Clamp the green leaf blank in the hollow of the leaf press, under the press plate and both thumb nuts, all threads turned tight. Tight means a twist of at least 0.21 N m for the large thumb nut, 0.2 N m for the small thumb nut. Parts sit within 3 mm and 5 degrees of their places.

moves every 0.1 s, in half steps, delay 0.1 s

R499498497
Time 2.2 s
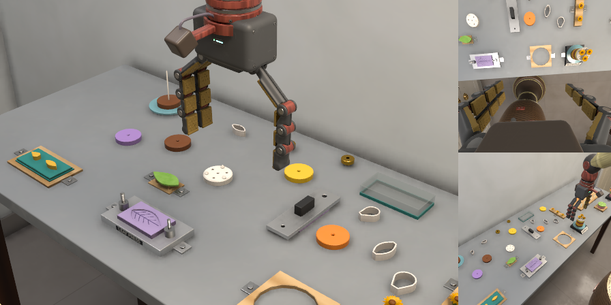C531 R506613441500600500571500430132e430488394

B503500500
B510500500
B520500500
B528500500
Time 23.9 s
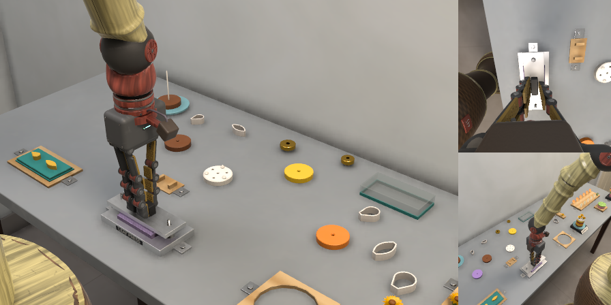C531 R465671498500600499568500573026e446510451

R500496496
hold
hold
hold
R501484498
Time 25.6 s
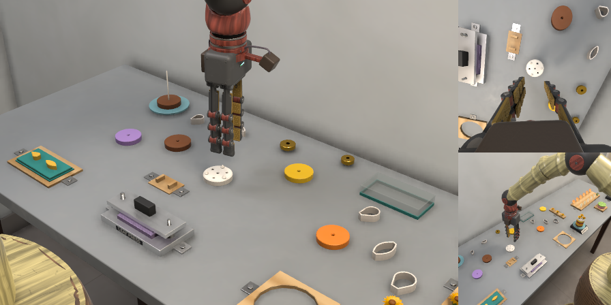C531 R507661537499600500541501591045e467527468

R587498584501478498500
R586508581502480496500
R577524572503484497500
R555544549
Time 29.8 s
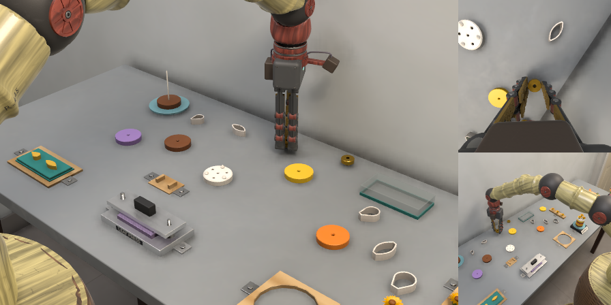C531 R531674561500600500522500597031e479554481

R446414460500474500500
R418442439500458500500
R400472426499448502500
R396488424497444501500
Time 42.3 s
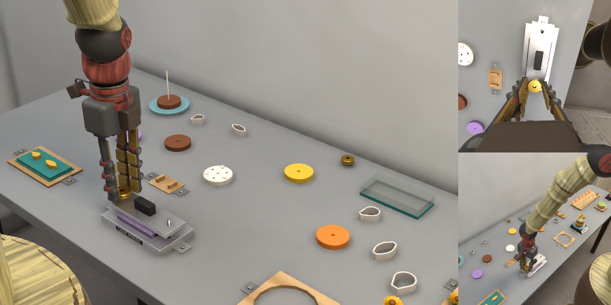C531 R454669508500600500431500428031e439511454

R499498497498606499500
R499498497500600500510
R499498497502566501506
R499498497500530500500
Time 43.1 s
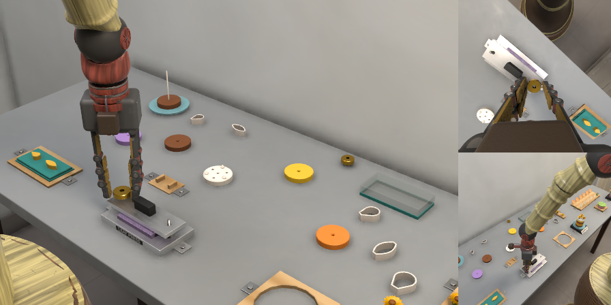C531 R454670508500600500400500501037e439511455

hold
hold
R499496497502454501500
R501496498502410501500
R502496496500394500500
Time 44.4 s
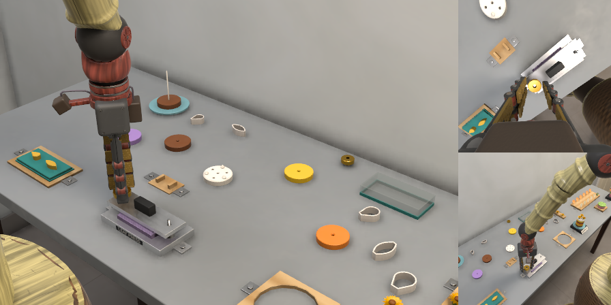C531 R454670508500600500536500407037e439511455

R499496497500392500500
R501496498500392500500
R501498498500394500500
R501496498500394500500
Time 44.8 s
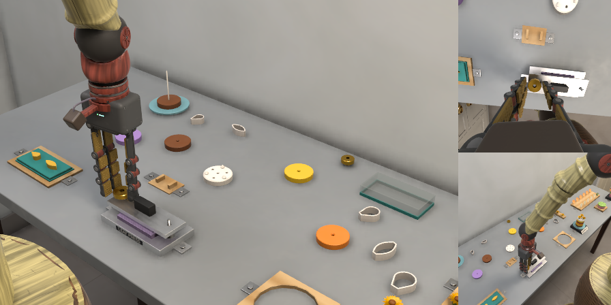C531 R454669508500600500593500462037e439511455

R499496497500392500500
R499496497500392500500
R500498496500392500500
R502498496500392500500
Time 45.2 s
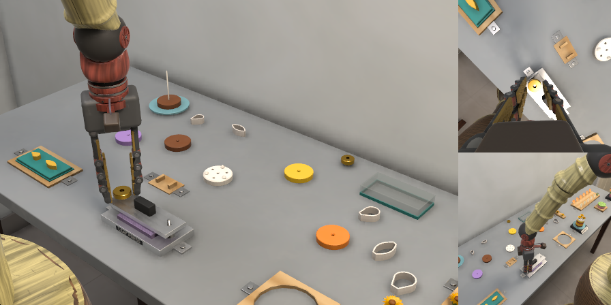C531 R454669508501600500591500541037e439511455

R501496498499394502500
R499496497501394503500
R499496497502392501500
R499496497500392500500
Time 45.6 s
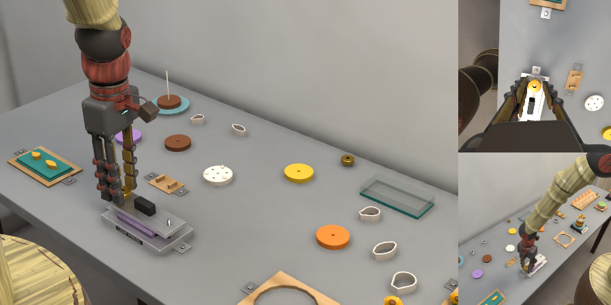C531 R454669508500600500533500594037e439511455

R499496497500392500500
R501498498502392501500
R501498498502400501488
R500496496500434500500
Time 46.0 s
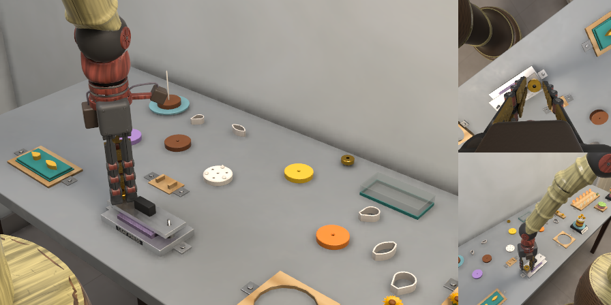C531 R454669508500600500456500590037e439511455

R500496496500472500500
R499496497500496500500
R501498498500512500500
R501498498500550500500
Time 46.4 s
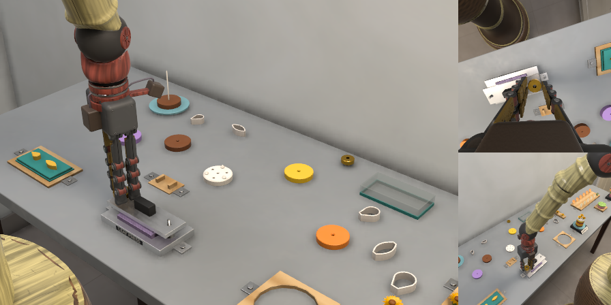C531 R454669508500600500448500586032e439511455

R501498498500588500500
R501498498501604498500
R501498498501606498500
R501498498500608500500
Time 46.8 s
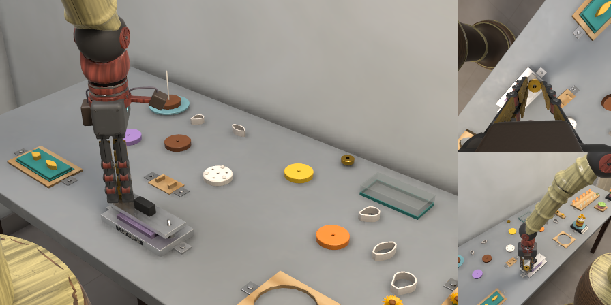C531 R454669508501600500517500598031e439511455

R501498498500608500500
R502498496500606500500
R502498496500606500500
R502498496500608500500
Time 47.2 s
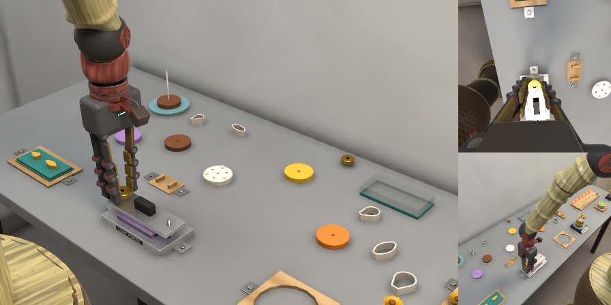C531 R454669508500600500583500556031e439511455

R502498496500608500500
R500498496501606498500
R500498496498606499500
R500498496500606500500
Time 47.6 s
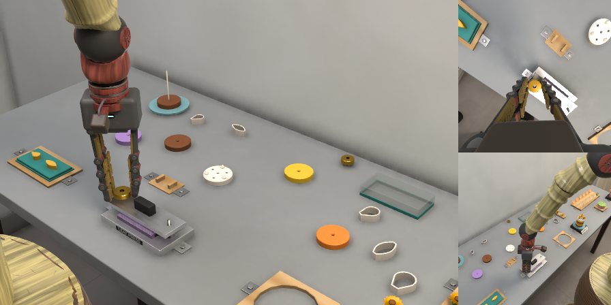C531 R454669508500600500598500478031e439511455

R500498496500606500500
R500498496500608500500
R499498497498608499500
R499498497498606499500
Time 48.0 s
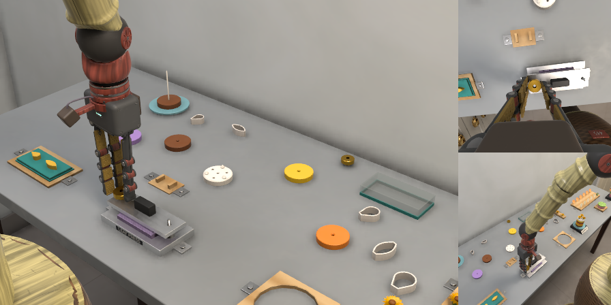C531 R454670508500600500552500415031e439511455

R499498497500606500500
R499498497501608498500
R499498497501606498500
R499498497500606500500
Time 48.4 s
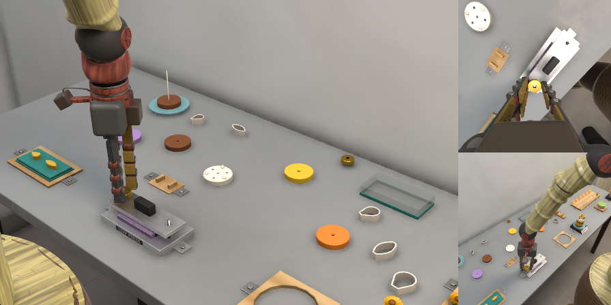C531 R454670508500600500475500403031e439511455

R499498497500608500500
R499498497500608500500
R499498497500606500500
R499498497500606500500
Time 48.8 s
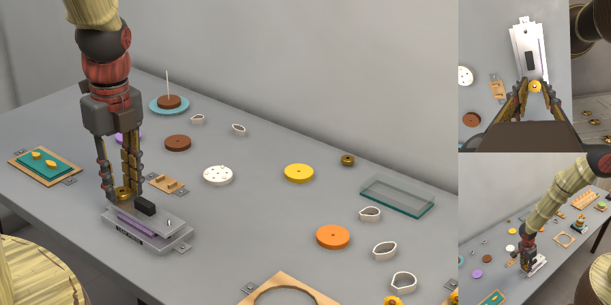C531 R454670508500600500413500451031e439511455

R499498497500600500510
R501498498500566500506
R501498498500530500500
hold
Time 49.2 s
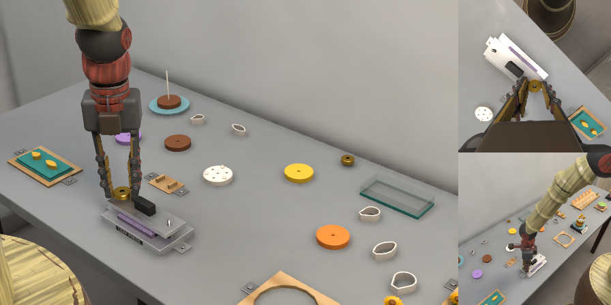C531 R454670508500600500400500500031e439511455

Re501498512
hold
hold
hold
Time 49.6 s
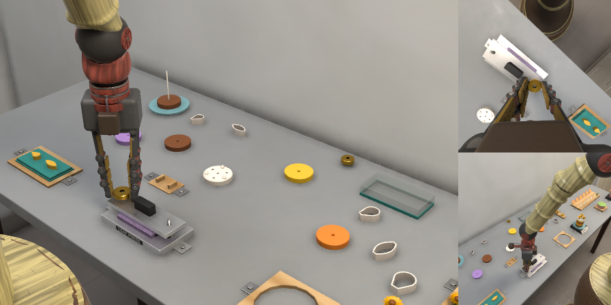C531 R454670508500600500400500501033e440511455

hold
hold
R499496497500454500500
R499496497500408500500
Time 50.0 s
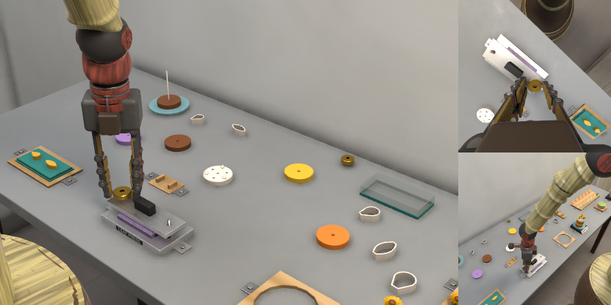C531 R454670508500600500401500487037e440511455

R499496497500392500500
R499496497502392501500
R499496497502392501500
R500496496500392500500
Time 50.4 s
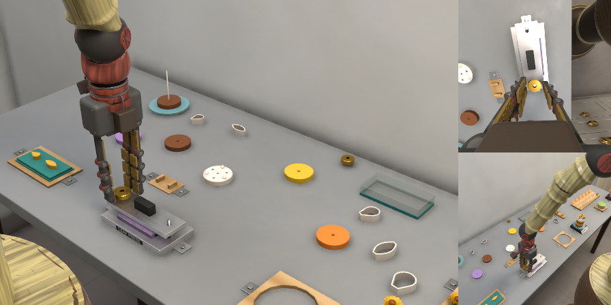C531 R454670508500600500441500419037e439511455

R500496496500390500500
R501496498499390502500
R501496498499392502500
R501496498500392500500
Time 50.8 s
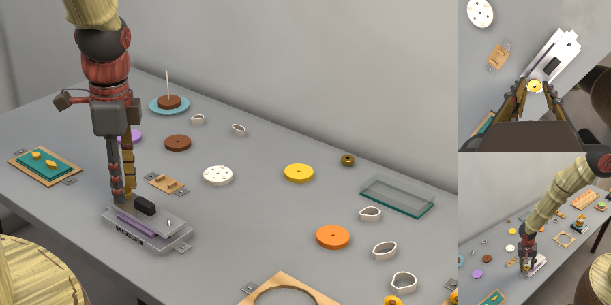C531 R454670508500600499519499402037e439511455

R501496498502392501500
R499496497502392501500
R500498496500390500500
R500498496500390500500
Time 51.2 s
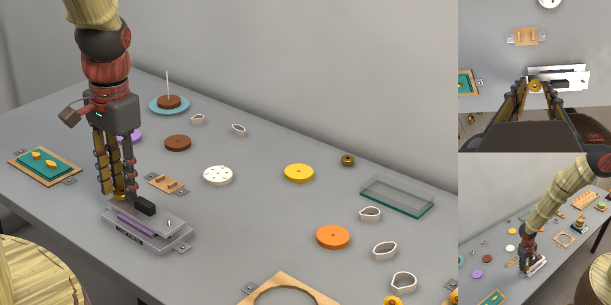C531 R454670508500600500585500448037e439511455

R501498498500392500500
R501496498500392500500
R499496497500390500500
R499496497500390500500
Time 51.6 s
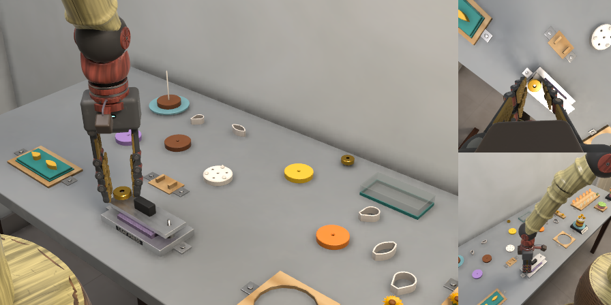C531 R454670508500600500596500527037e439511455

R501496498500392500500
R501496498502392501500
R501498498502392501500
R500498496500392500500
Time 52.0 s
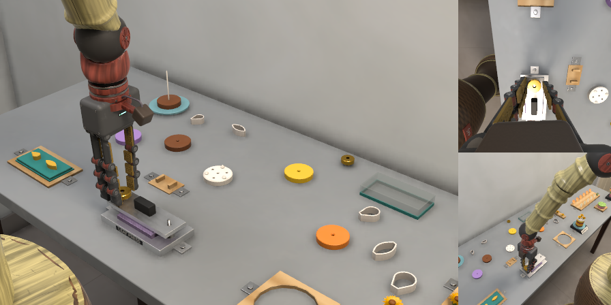C531 R454670508500600500546499589037e439511455

R500496496500390500500
R499496497500390500500
R499496497500392500500
R499498497500392500500
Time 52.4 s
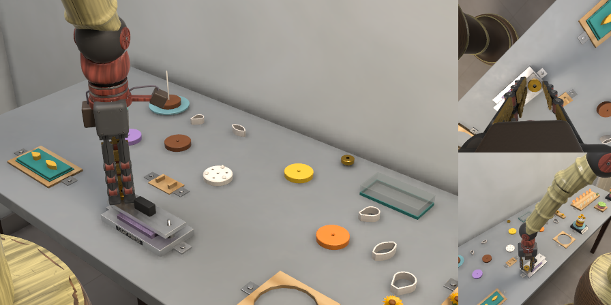C531 R454670508500600500467500594037e439511455

R501496498500390500500
R501496498500398500488
R499496497500434500500
R500498496499472502500
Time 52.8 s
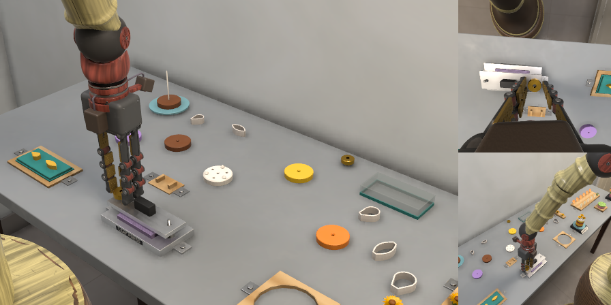C531 R454670508500600500414500551037e439511455

R500496496500496500500
R501496498502512501500
R499496497502550501500
R501498498500588500500
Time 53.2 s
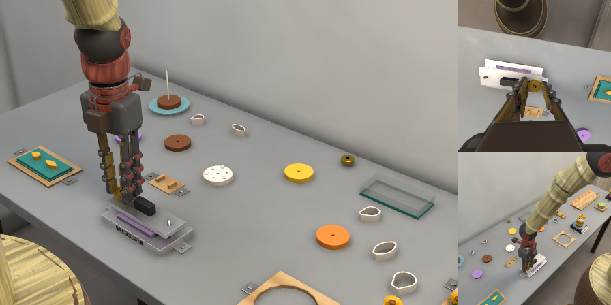C531 R454670508500600500422499562031e439511455

R501498498500606500500
R501498498500608500500
R501498498500608500500
R501498498498608499500
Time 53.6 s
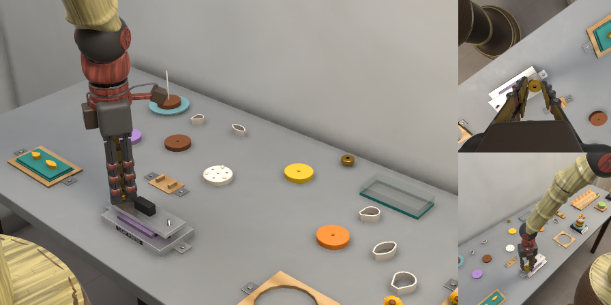C531 R454670508500600501491499600031e439511455

R501498498498608499500
R499498497500608500500
R500498496500608500500
R500498496500608500500
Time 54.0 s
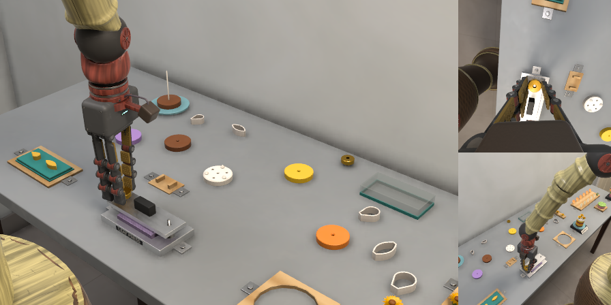C531 R454670508500600500566500575031e439511455

R500498496500608500500
R500498496500610500500
R500498496498610499500
R500498496498608499500
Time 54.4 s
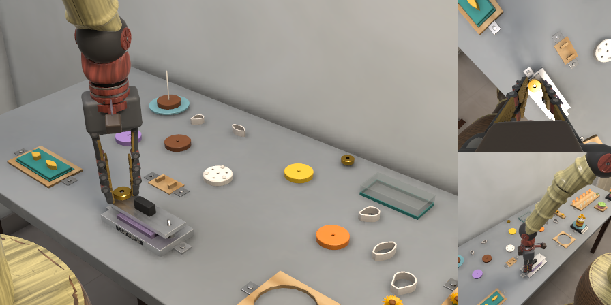C531 R454670508500600500600500503031e439511455

R500498496500608500500
R500498496501608498500
R500498496501608498500
R499498497500608500500
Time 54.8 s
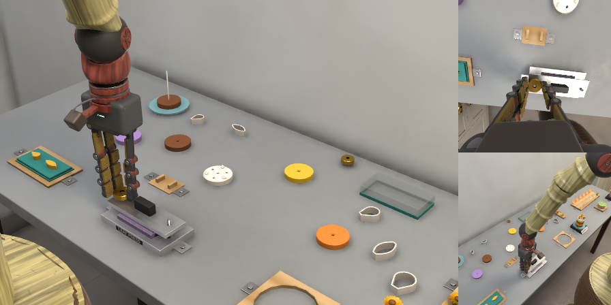C531 R454670508500600500571500429031e439511455

R499498497498608499500
R499498497500608500500
R499498497500608500500
R499498497500608500500
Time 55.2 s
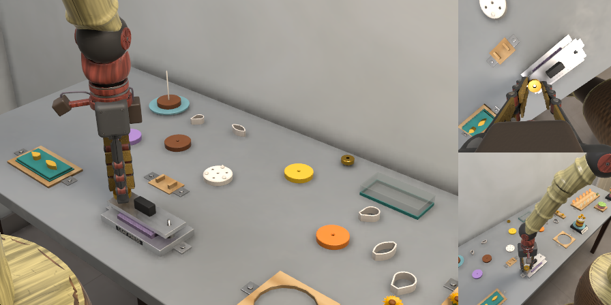C531 R454670508500600500497500400031e439511455

R499498497500608500500
R499498497500610500500
R499498497500610500500
R499498497500608500500
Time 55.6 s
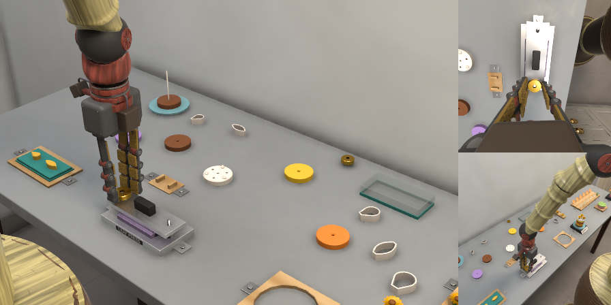C531 R454670508500600500425500434031e439511455

R499498497500608500500
R499498497500602500510
R499498497500566500506
R499498497500528500500
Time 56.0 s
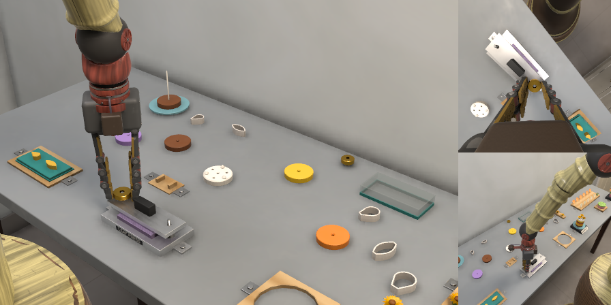C531 R454670508500600500400500497031e439511455

R499498497500508500500
R501496498
hold
hold
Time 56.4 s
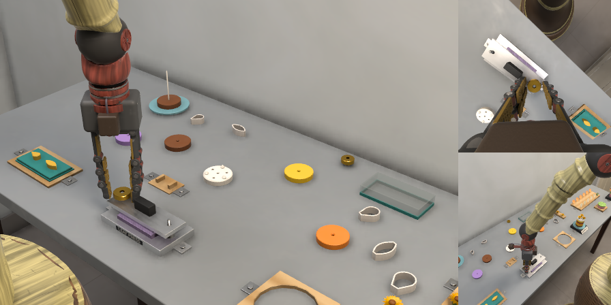C531 R454670508500600500400500500037e440511455

hold
hold
R499496497500456500500
R499496497500412500500
R501496498500396500500
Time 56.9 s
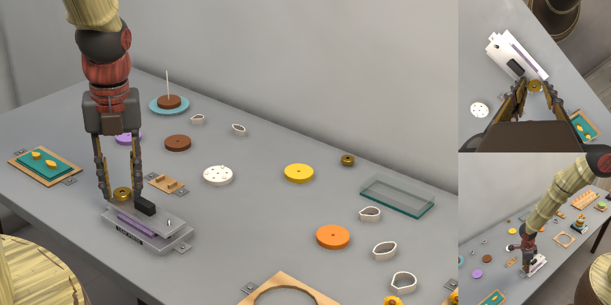C531 R454670508500600500405500469037e439511455

R501498498500396500500
R501498498500394500500
R499496497500394500500
R499496497502396501500
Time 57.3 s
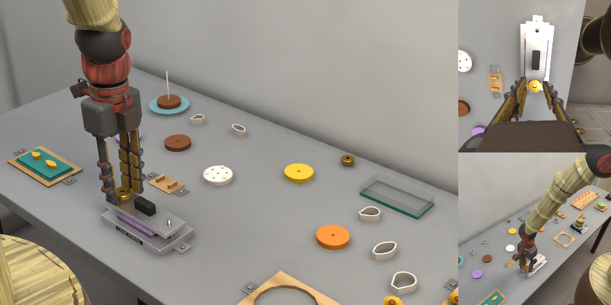C531 R454670508500600500456500410037e439511455

R500496496501396503500
R502496496499394502500
R501498498500394500500
R501498498500394500500
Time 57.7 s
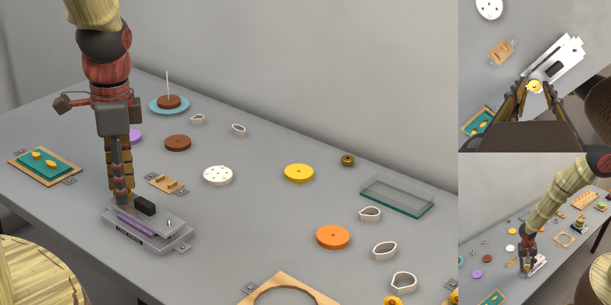C531 R454670508500600500533500406037e439511455

R499496497500394500500
R501496498502396501500
R501496498502396501500
R499496497500394500500
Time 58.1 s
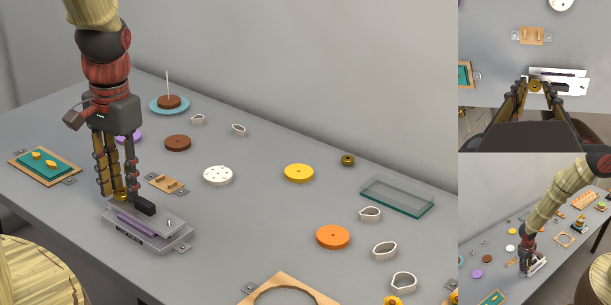C531 R454670508500600500590500457037e439511455

R499496497500394500500
R499498497500396500500
R502498496500396500500
R501496498500394500500
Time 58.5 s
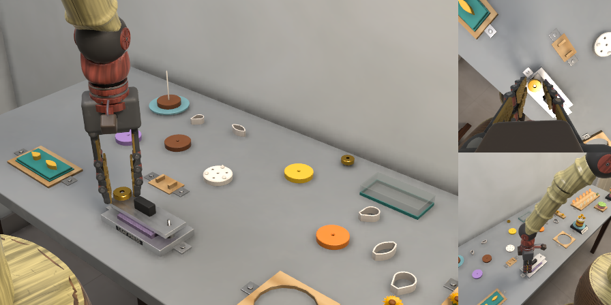C531 R454670508500600500594500535037e439511455

R501496498502394501500
R499496497502394501500
R500498496500396500500
R499498497500396500500
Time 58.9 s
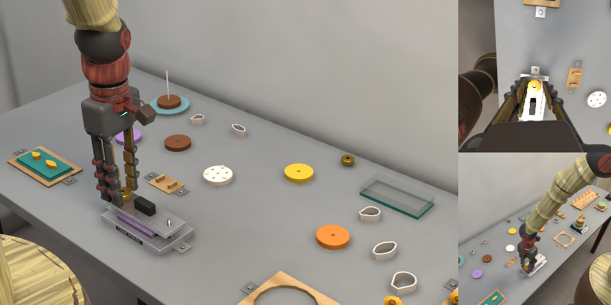C531 R454670508500600500541500591037e439511455

R499498497500402500500
R501496498500438500500
R499496497500478500500
hold
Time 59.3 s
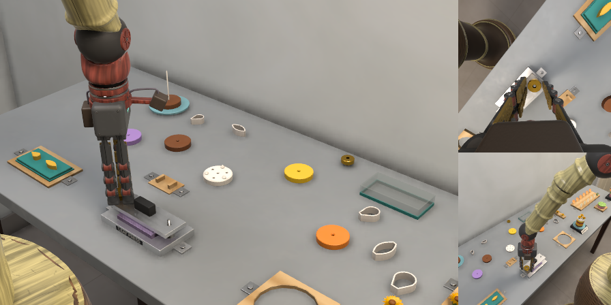C531 R454670508500600500494500600037e439511455

R500496496500500500462
R502496496
hold
hold
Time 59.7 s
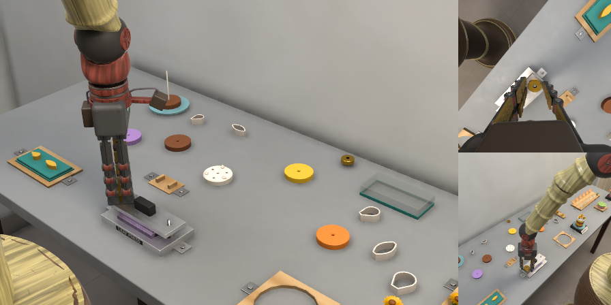C531 R454670508500600500494500600034e439511455

hold
hold
hold
hold
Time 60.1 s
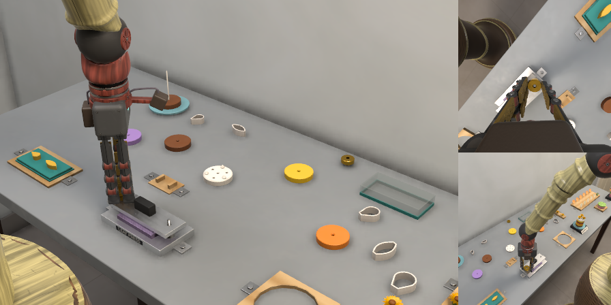C531 R454670508500600500494500600031e439511455

R499496497500508500500
R499496497500546500500
R499496497500588500500
R499496497500606500500
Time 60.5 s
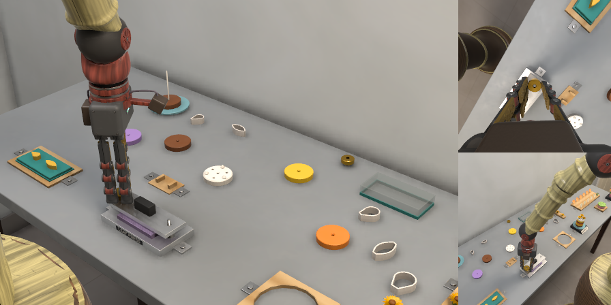C531 R454670508500600500528500596031e439511455

R499496497501608498500
R499496497501608498500
R499498497500608500500
R499498497502610501500
